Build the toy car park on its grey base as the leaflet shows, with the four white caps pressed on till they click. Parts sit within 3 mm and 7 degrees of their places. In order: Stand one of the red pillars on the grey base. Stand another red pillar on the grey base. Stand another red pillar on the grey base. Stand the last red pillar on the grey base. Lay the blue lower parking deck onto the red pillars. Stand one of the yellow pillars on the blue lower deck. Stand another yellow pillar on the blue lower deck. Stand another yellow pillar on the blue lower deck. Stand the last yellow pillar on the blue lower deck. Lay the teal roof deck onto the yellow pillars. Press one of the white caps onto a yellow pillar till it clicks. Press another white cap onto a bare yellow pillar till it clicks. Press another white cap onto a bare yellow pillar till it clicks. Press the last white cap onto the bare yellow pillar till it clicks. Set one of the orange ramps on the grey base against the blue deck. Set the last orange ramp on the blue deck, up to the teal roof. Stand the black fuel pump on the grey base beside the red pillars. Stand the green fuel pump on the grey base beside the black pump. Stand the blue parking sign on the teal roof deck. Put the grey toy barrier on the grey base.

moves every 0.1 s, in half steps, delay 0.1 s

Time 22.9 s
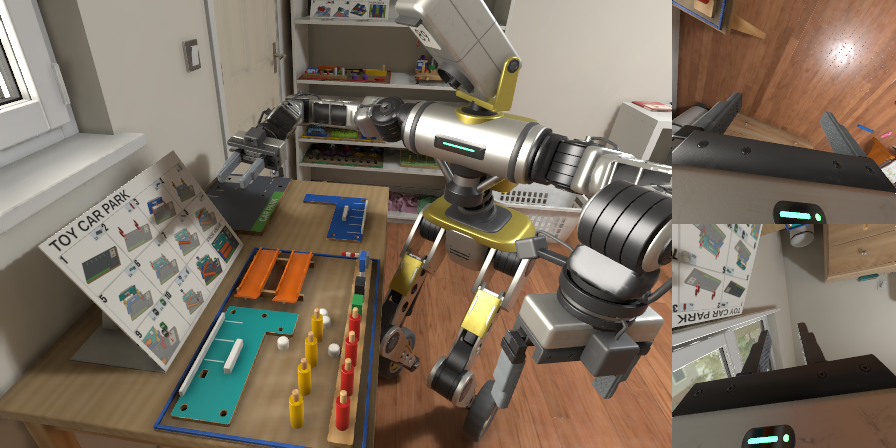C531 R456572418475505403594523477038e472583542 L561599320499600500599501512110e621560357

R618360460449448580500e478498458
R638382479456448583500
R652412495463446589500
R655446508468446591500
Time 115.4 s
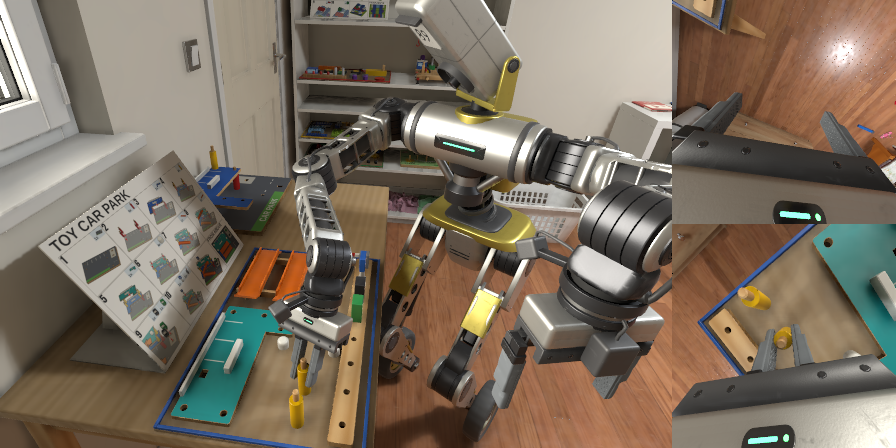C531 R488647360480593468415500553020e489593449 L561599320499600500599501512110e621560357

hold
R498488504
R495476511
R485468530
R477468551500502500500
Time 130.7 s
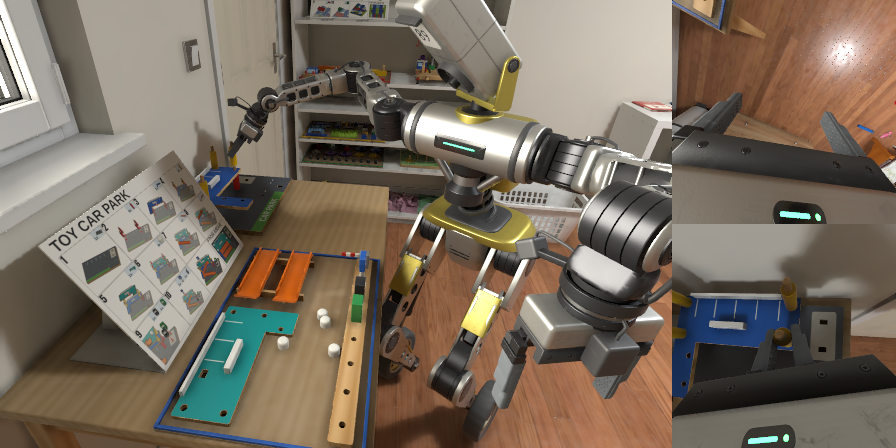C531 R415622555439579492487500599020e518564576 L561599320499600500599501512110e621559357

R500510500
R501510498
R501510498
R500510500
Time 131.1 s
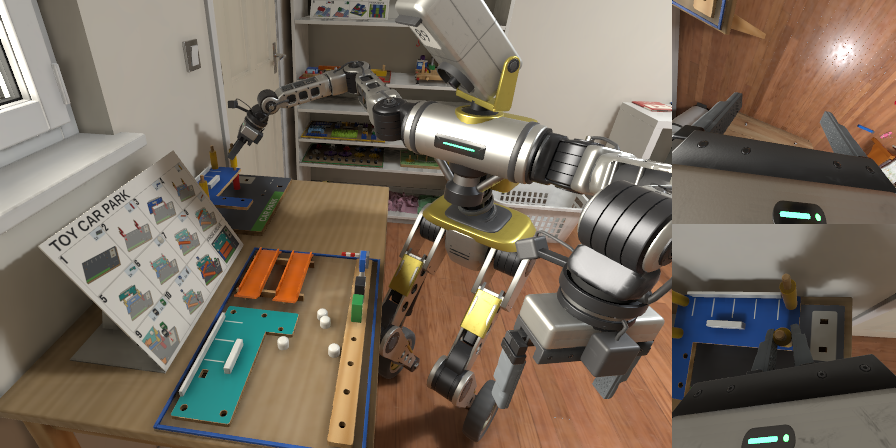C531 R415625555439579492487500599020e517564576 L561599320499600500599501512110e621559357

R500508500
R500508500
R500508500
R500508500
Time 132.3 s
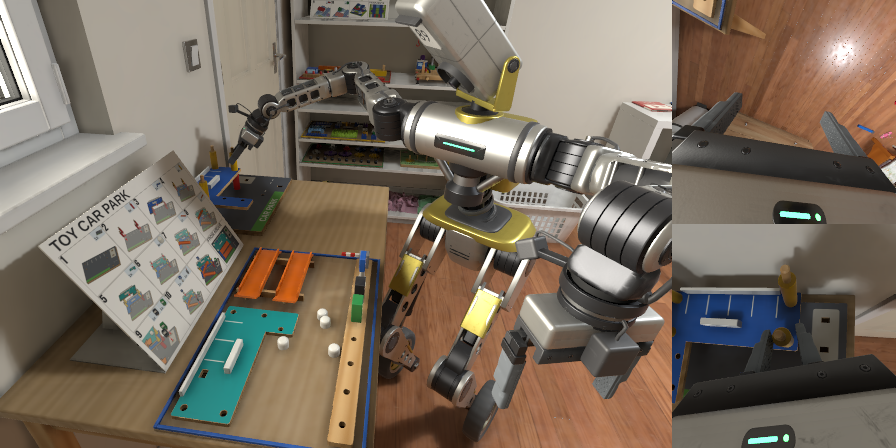C531 R415627555439579492487500599032e517565575 L561599320499600500599501512110e621559357

R501472498
R501448498
R500424496500498500500
R502410492501494498500e508496502
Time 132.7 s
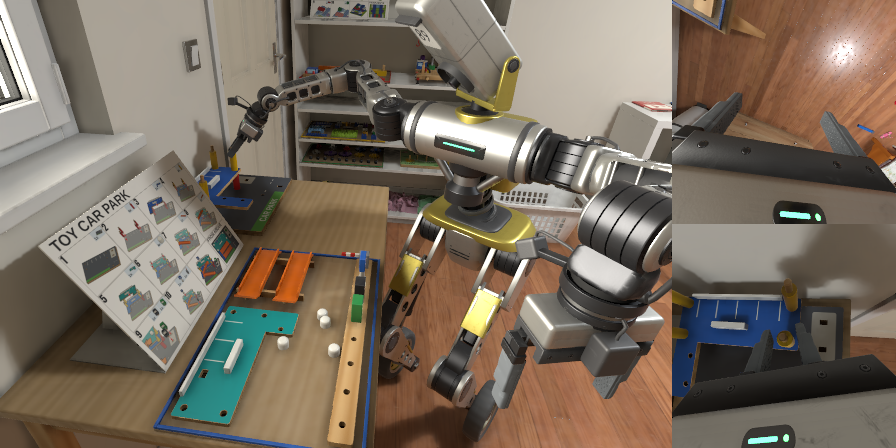C531 R415617554439579492487500599032e518563576 L561599320499600500599501512110e621559357

R504404487501490498500e504494500
R506414479499488497500e499490497
R506436470499488497500e497488496
R508464457500488500500e493494496
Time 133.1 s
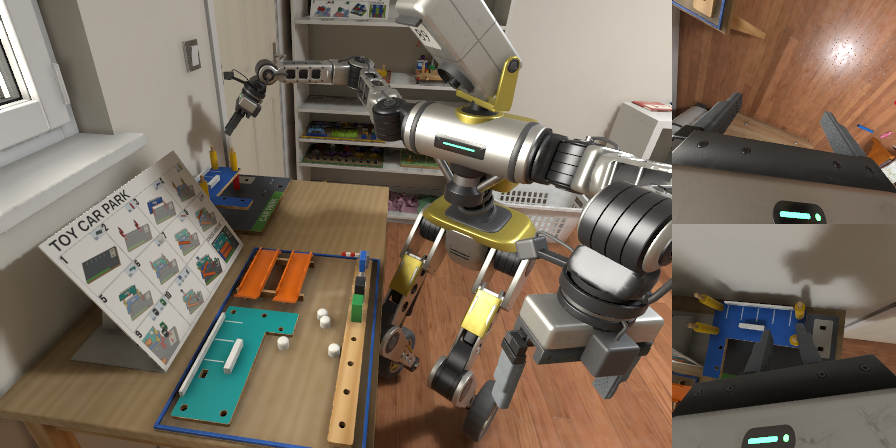C531 R417598549441580487478500598032e519561575 L561599320499600500599501512110e621559357

R512492445500488500500e492502498
R518512428501486498500
R522524406502480496500
R527530388502474496500
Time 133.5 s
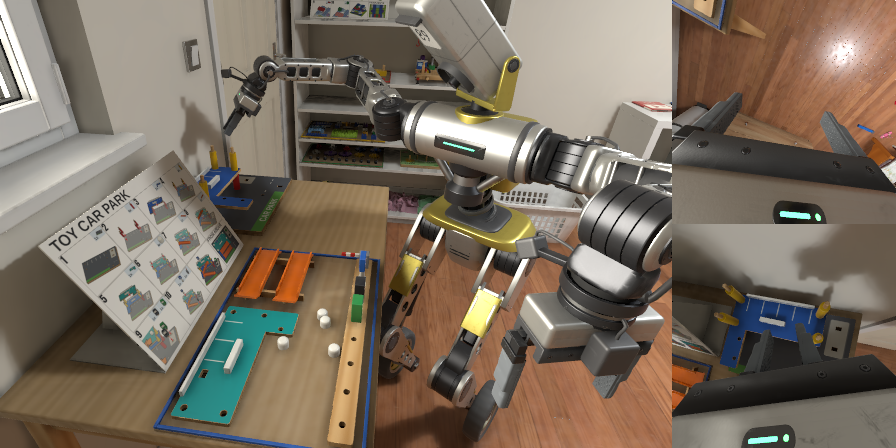C531 R420600535444581482468500595032e516561575 L561599320499600500599501512110e621559357

R530534377500472496500
R531534370500472496500
R532536368502470496500
R533536367502470496500e434522471
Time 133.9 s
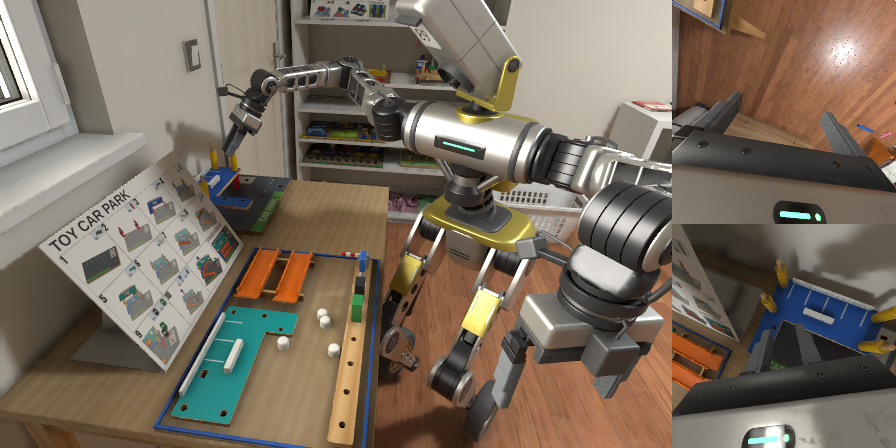C531 R426607507451582471449500586032e506561571 L561599320499600500599501512110e621559357

R534536369502470496500
R534534369502470496500
R534534369502470496500
R533534371504472497500
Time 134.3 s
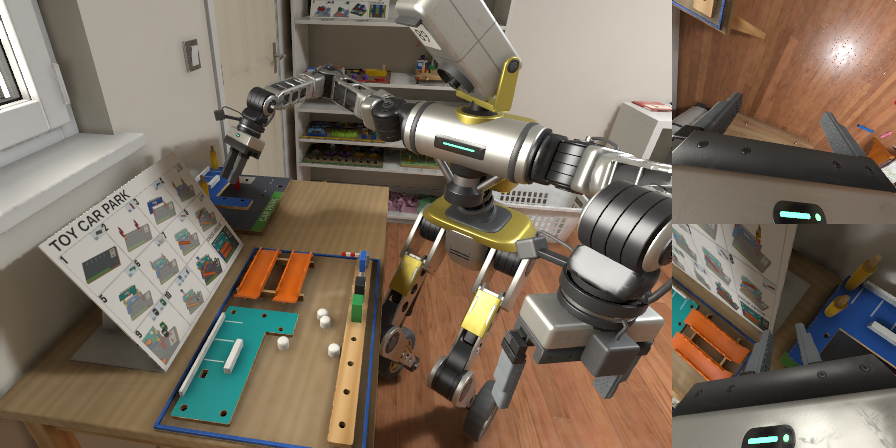C531 R432615479461584463431500573032e490568562 L561599320499600500599501512110e621559357

R533534371504472497500
R533534371504470497500
R533534371502470496500
R533536371504472497500e443552394
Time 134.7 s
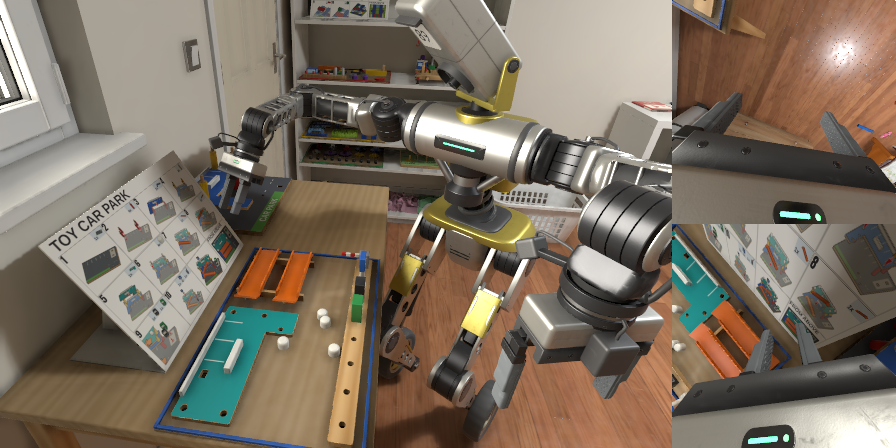C531 R438622451471586458417500556032e473581544 L561599320499600500599501512110e621559357

R533534371503472499500
R534532369503470499500
R535534372504470497500
R535536372503470499500
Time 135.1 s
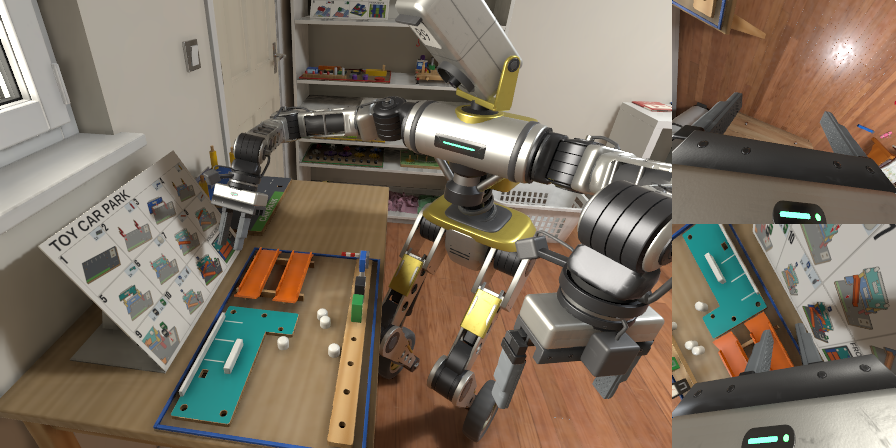C531 R445630424482588456407500537032e465591519 L561599320500600500599500512110e621559357

R535534372503472499500
R534534374503474499500
R531532375503478499500
R528530385502484501500
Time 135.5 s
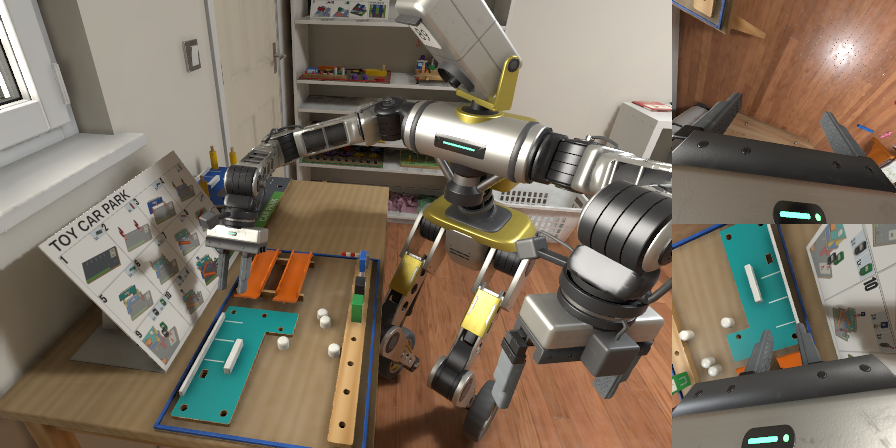C531 R451637397492589456402501519032e466596492 L561599320500600500599500512110e621559357

R524526402499490502500
R517520426499494502500
R510514449
R504506469
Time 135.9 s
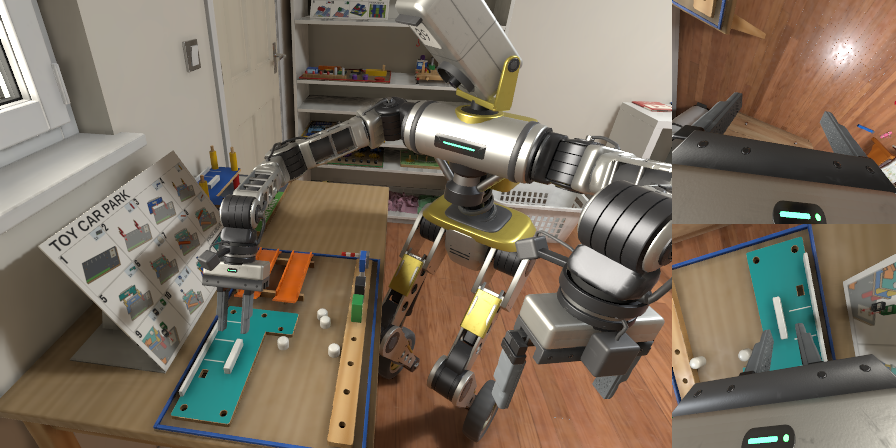C531 R455642380494590456401500513032e471597475 L561599320499600500599501512110e621559357

R502502487
hold
hold
hold
R500510500
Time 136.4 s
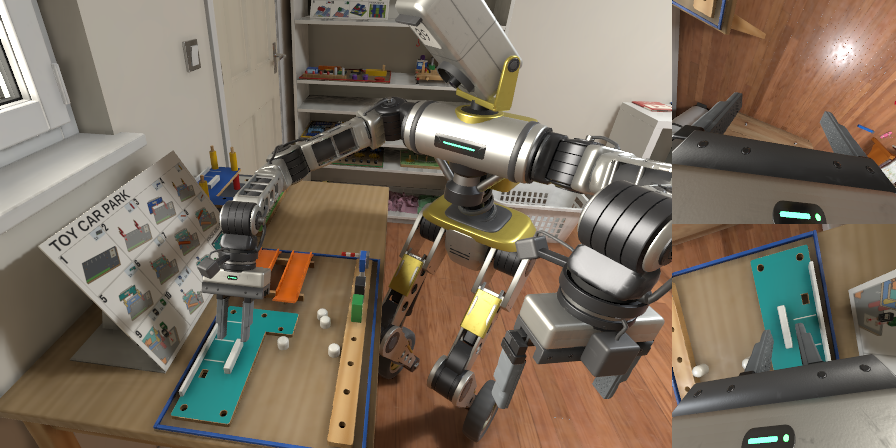C531 R455642378494589455401500514032e472597473 L561599320499600500599501512110e621559357

R500520500
R500532500
R499538502
R499534502
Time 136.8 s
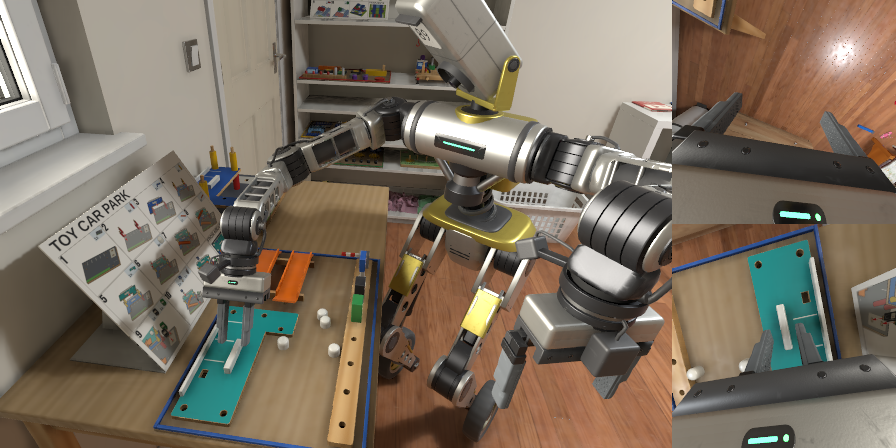C531 R455648378494589456401500514032e473599473 L561599320499600500599501512110e621559357

R500522500
R500512500
hold
hold
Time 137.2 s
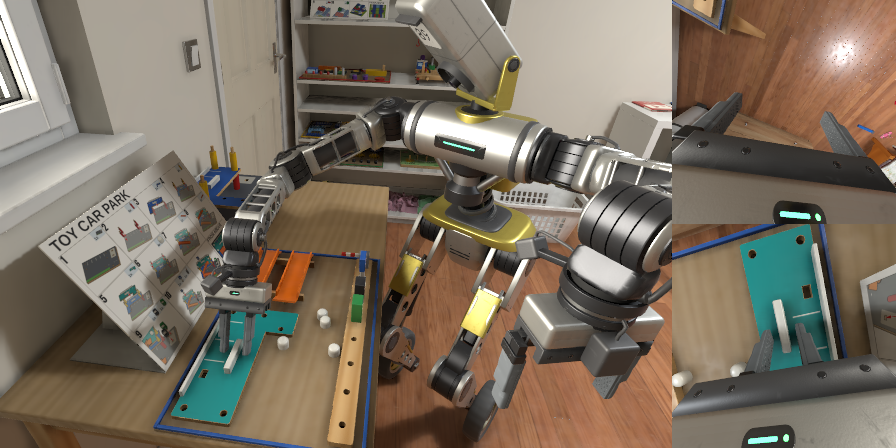C531 R455651378493589455401500514032e473600473 L561599320499600500599501512110e621559357

R501500498500500500468
hold
hold
hold
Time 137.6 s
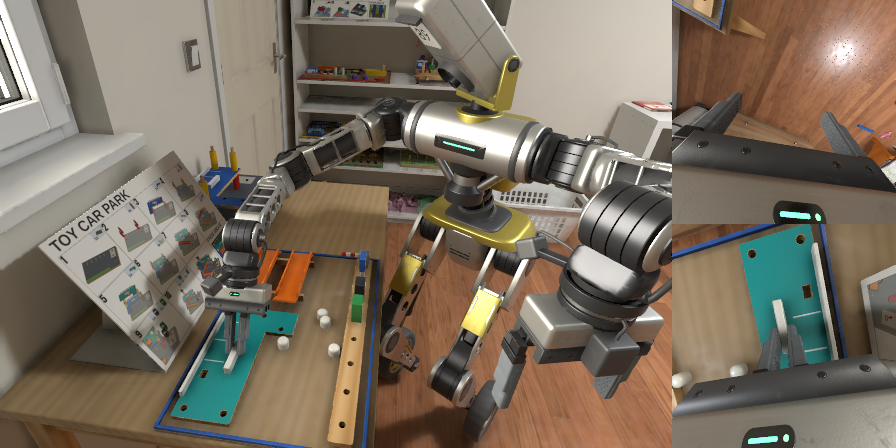C531 R455651378494589455401500514011e473600473 L561599320499600500599501512110e621559357

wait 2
R500484500
R499466502
R498440508
R496426521
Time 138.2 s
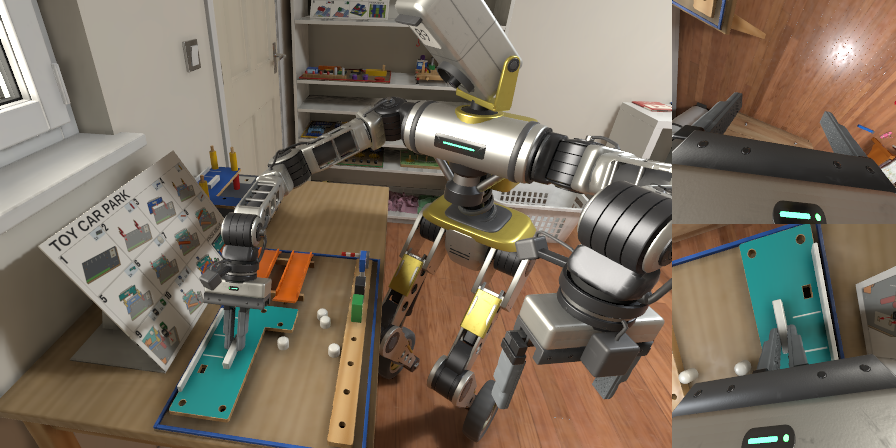C531 R455645379494589456401500514011e472598474 L561599320499600500599501512110e621559357

R494418539
R490420560
R488430583
R485440602
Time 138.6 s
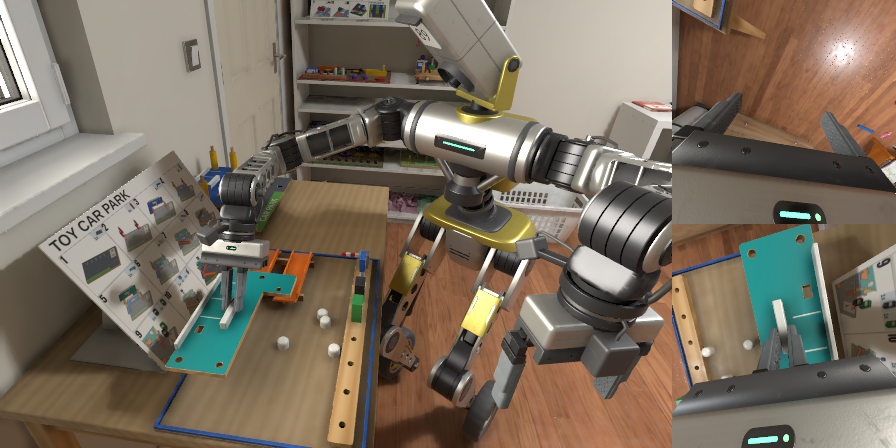C531 R454628391493589455401499514011e466592486 L561599320499600500599501512110e621559357

R483452615
R482462621
R482466625
R482466625
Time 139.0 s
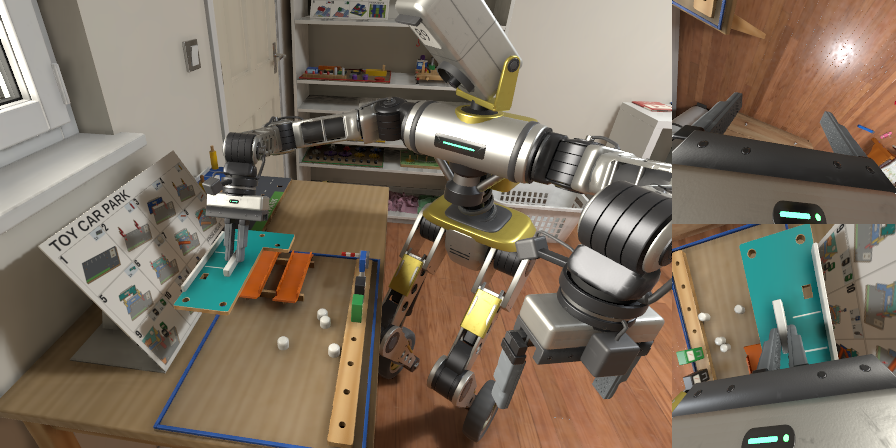C531 R450618419493589455401499514011e463588510 L561599320499600500599501512110e621559357

R482466625
R482464625
R482464625
R481466624
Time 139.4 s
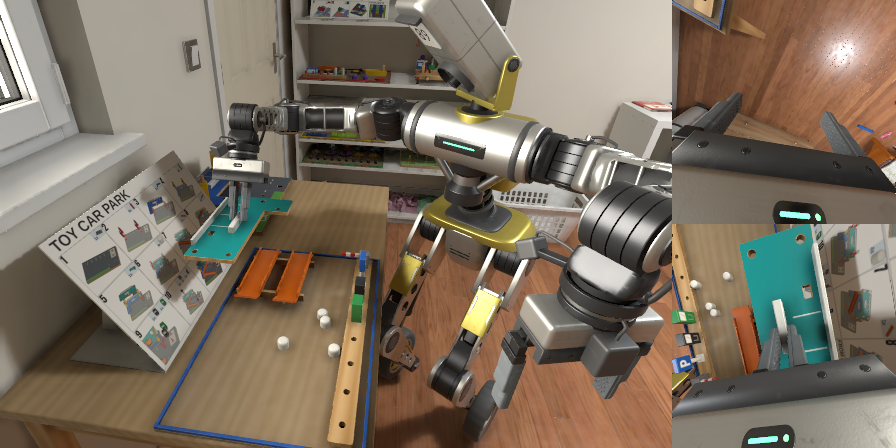C531 R448612442493589455401499514011e468582534 L561599320499600500599501512110e621559357

R481466624
R481466624
R476464624
R474464623e565464572
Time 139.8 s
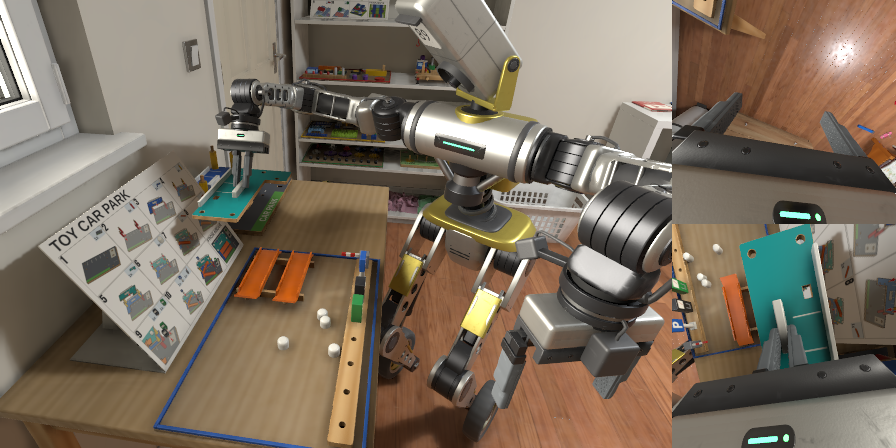C531 R444604469494589455401500514011e481573555 L561599320499600500599501512110e621559357

R472466623e562476560
R470468623
R464468621
R461468619
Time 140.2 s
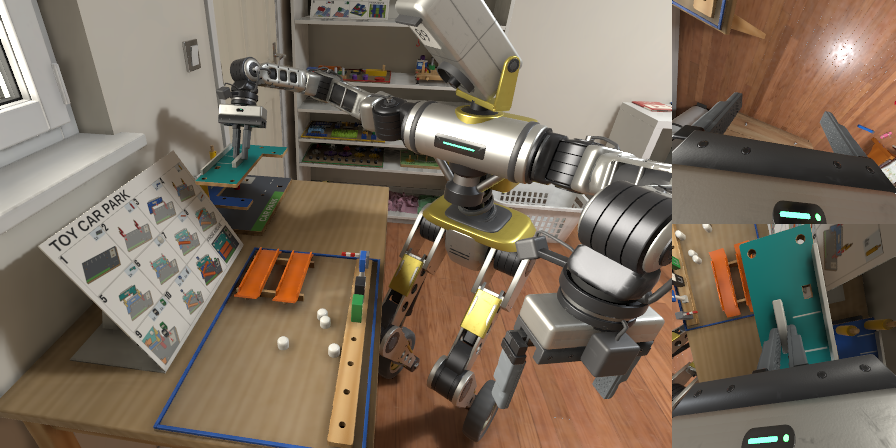C531 R438597495494589455401500514011e494568565 L561599320499600500599501512110e621559357

R455472612
R449476602
R444482581
R440490562
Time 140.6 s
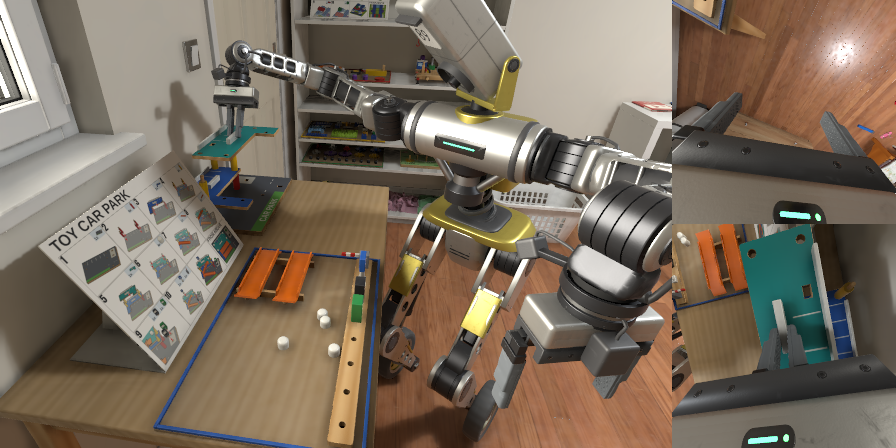C531 R428592517494589455401500514011e495567566 L561599320499600500599501512110e621559357

R429502548
R425514539
R432534529
R445548522
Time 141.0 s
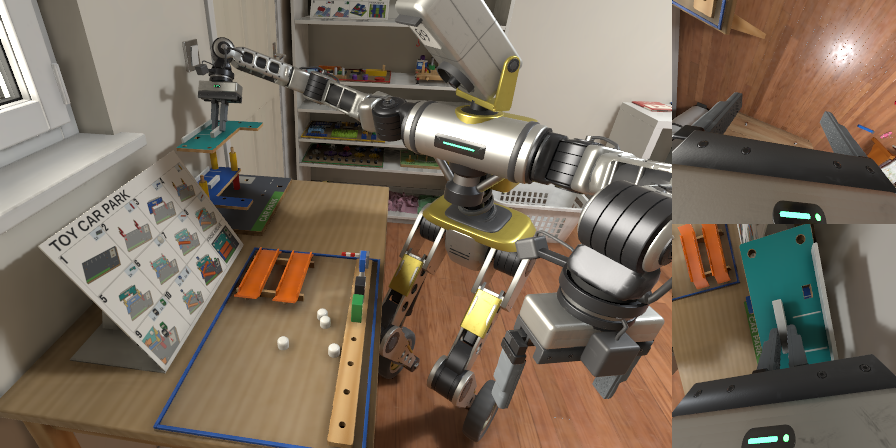C531 R414595526494589455401500513011e485570558 L561599320499600500599501512110e621559357

R462560514
R476564508
R487554504
R495538502
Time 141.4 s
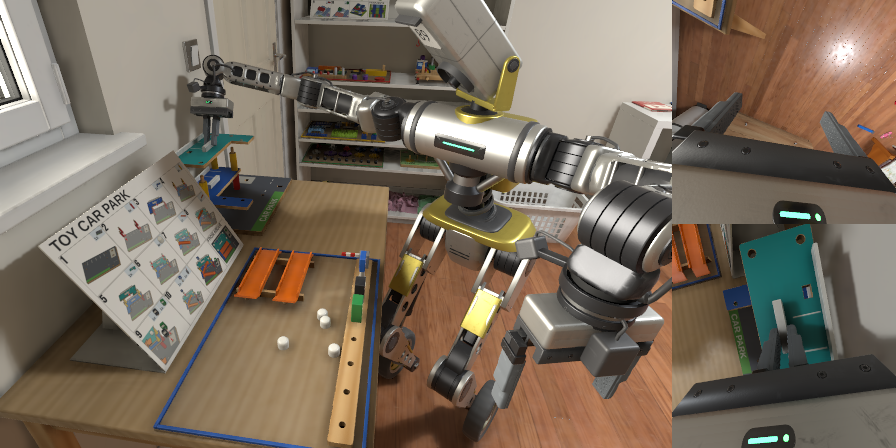C531 R408607529494589455401500514011e483572556 L561599320499600500599501512110e621559357

R500520500
hold
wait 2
R500500500
R500504500
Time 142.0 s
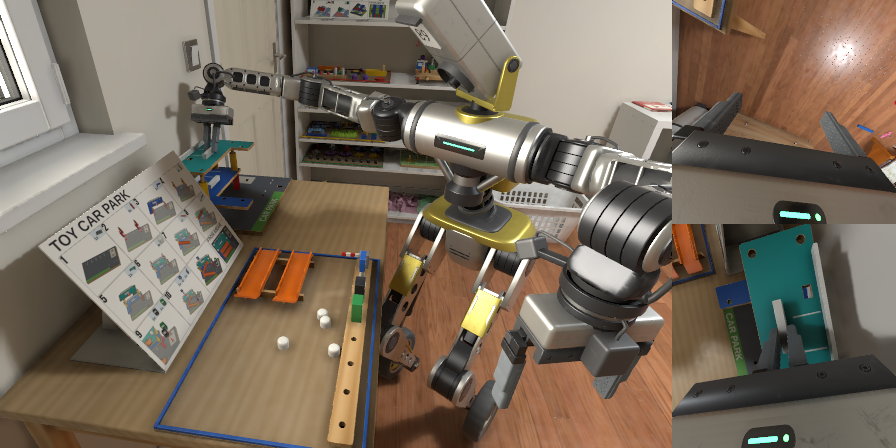C531 R408610529494589455401500514011e483572557 L561599320499600500599501512110e621559357

R500508500498500499500
R500510500
R500510500
R500510500
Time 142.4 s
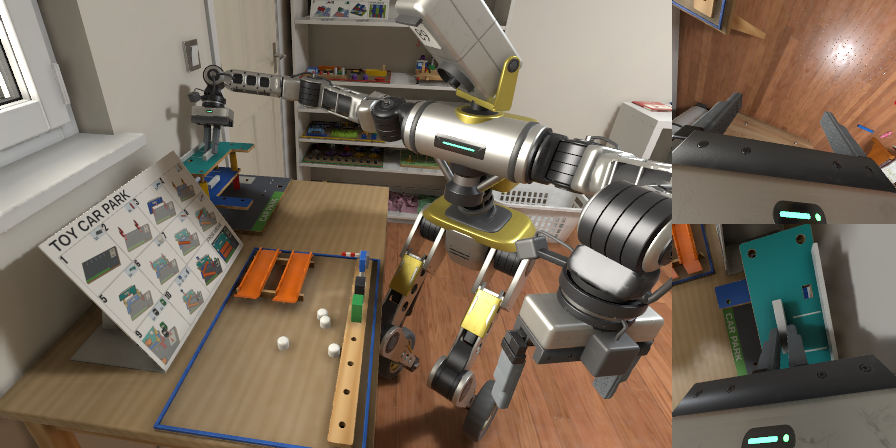C531 R408612529494589455401500514011e483572557 L561599320499600500599501512110e621559357

R500510500
R500510500
R500510500
R502510501
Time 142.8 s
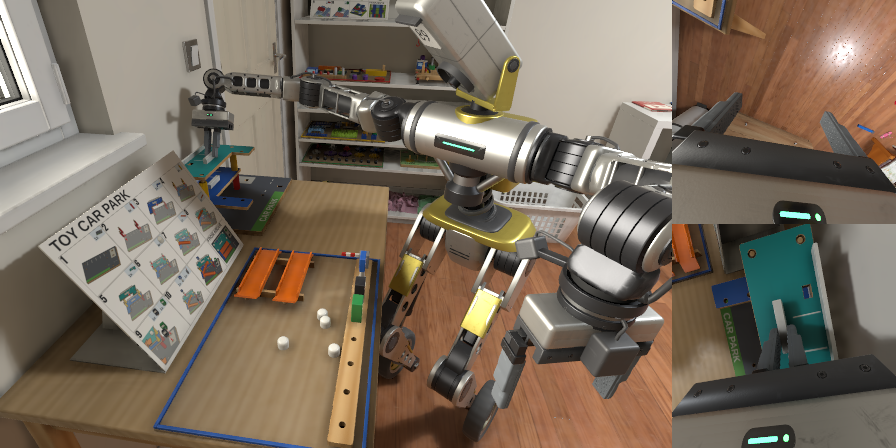C531 R408615529494589455401500514011e484572557 L561599320499600500599501512110e621559357

R502510501
R500510500
R500508500
hold
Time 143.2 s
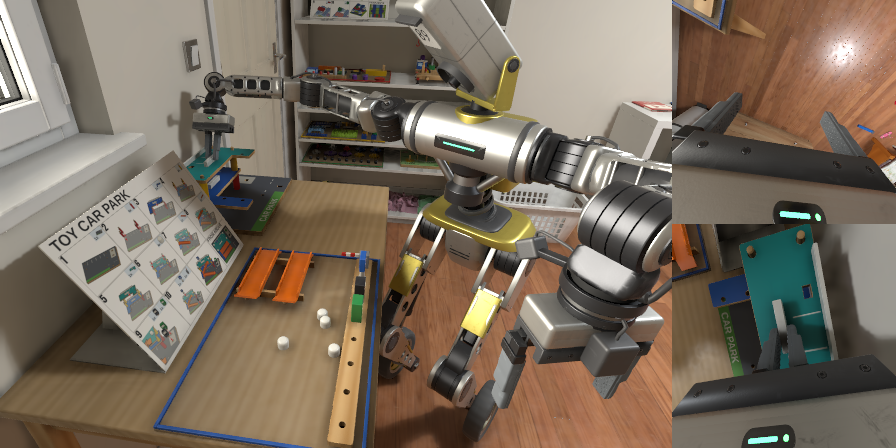C531 R408616528494589455401500514011e484571557 L561599320499600500599501512110e621559357

hold
R500500500500500500500
hold
hold
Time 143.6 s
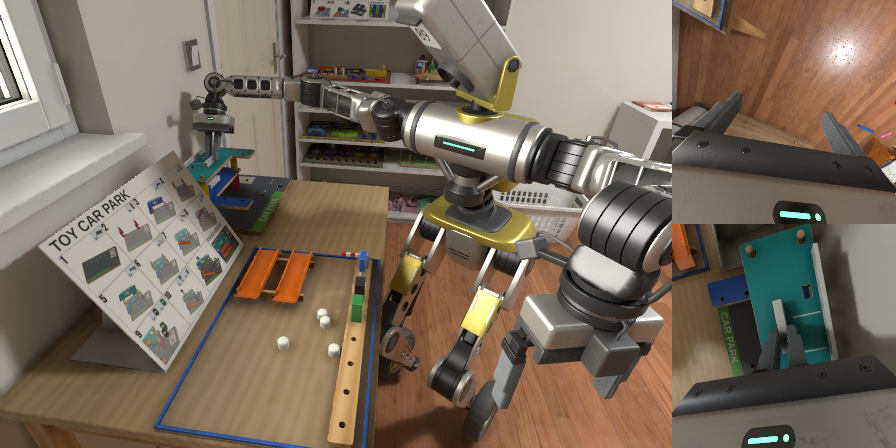C531 R408616529494589455401500514011e484571557 L561599320499600500599501512110e621559357

hold
R500500500500500500515
hold
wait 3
R500488500
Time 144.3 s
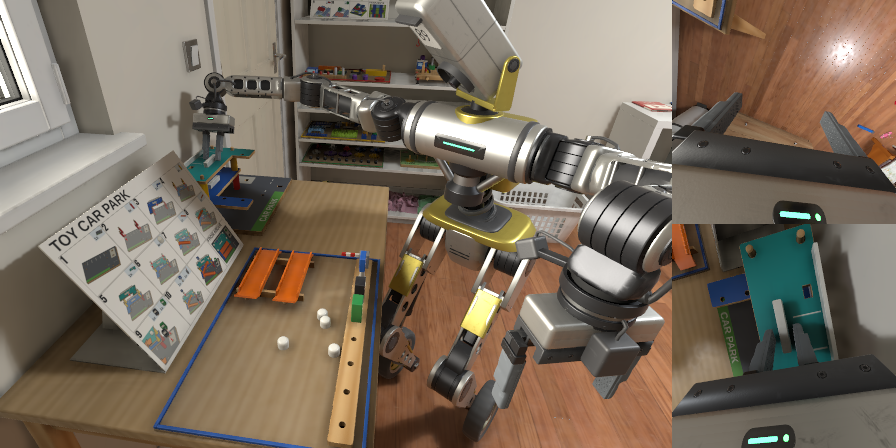C531 R408616529494589455401500514026e484571557 L561599320499600500599501512110e621559357

R501474498
R508468488
R517474475
R533484456500498500500
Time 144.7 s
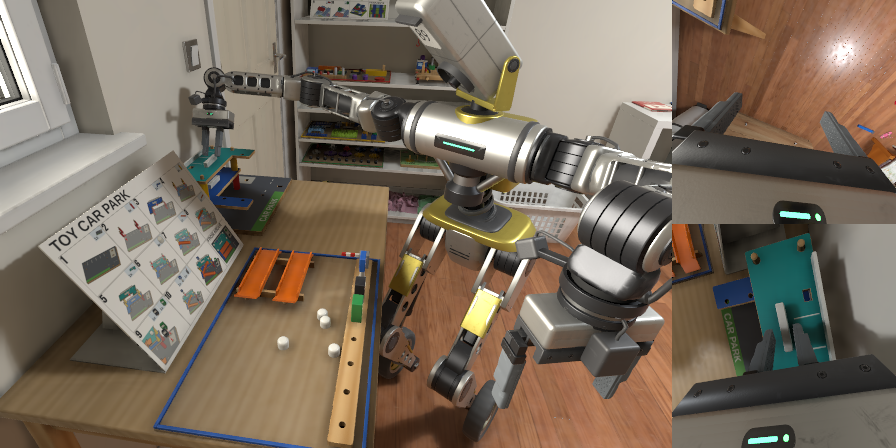C531 R410612527494589455401500514026e485571558 L561599320499600500599501512110e621559357

R546494438500496500500
R561504419501492498500
R570514403501490498500
R577522395503488499500
